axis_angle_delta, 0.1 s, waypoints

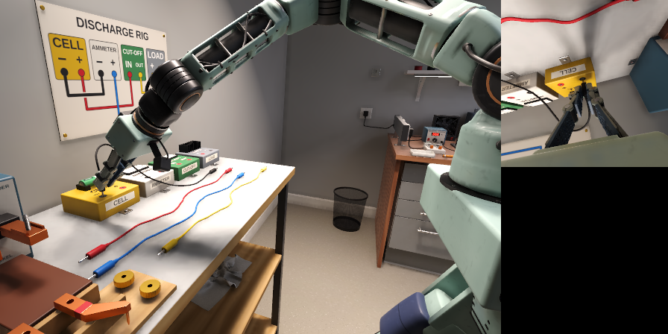R 724 13 88, 71 -5 -71, 6 100 0, 11. Base. Camera 251 452 298, 30 -91 -30, -95 -32 2

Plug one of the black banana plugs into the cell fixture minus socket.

position: -0.2 0.0 -1.9; rotation: 0.07 1.00 0.04 0.4; gripper: 0.0
base: 0.0 0.0 0.0
